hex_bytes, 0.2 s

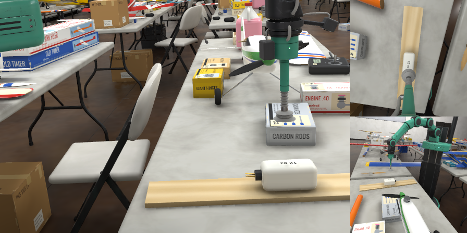R 205 303 845, 1 100 0, 13 0 -99, 40. Camera 472, -2 32 95, 100 7 0

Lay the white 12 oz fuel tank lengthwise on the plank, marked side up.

7F48067FB800800800000
